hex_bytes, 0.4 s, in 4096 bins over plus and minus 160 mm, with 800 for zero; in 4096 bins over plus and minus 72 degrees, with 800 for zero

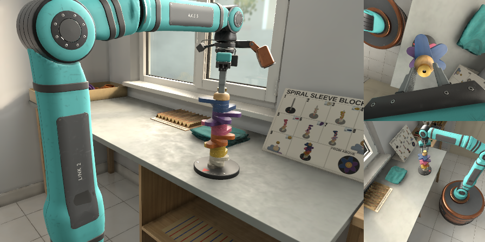R 143 162 969, 0 100 0, 18 0 98, 42. Base. Camera 467, 1 28 96, 100 -3 0

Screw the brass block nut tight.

8048048037FD7FC4C89D1800800800
